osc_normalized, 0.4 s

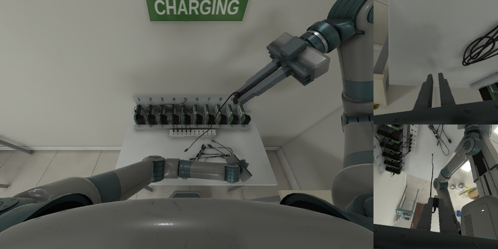R 396 -161 544, -18 69 -70, -97 -25 0, 15. L 353 -352 45, 37 -61 -71, 85 52 0, 15. Base. Head 0 56. Camera 126 -3 803, 56 0 -83, 0 -100 0

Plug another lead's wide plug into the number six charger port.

[-0.003, -0.001, 0.014, 0.000, 0.000, 0.000, 1.00, 0.000, 0.000, 0.000, 0.000, 0.000, 0.000, 0.77, 0.000, 0.000, 0.000, 0.000, 0.000]
